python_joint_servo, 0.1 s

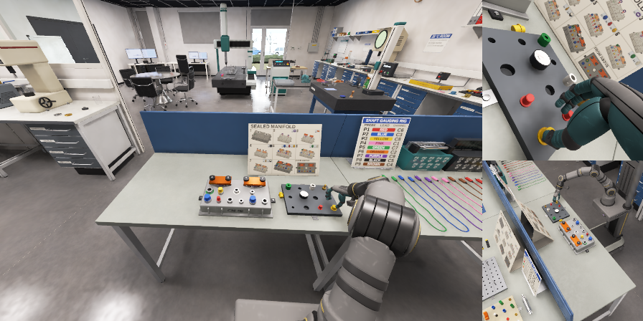R joints 26 34 -14 86 52 52 -87, 521 -226 65, 0 1 -100, 94 35 0, 36, tips 13 15 104, 20 63 105, 6 63 105. Torso joints 511. Base. Camera 27 162 639, 81 4 -59, 5 -100 0
arm.servo_j([0.456, 0.586, -0.253, 1.501, 0.909, 0.906, -1.523])
arm.gripper.move(0.036)
arm.move_thumb(0.013, 0.015, 0.104)
arm.move_index(0.020, 0.063, 0.105)
arm.move_middle(0.006, 0.063, 0.105)
torso.move(0.511)
base.move(0.000, 0.000, 0.000)

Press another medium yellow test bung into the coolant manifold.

arm.servo_j([0.492, 0.629, -0.253, 1.455, 0.918, 0.925, -1.548])
arm.move_index(0.020, 0.064, 0.105)
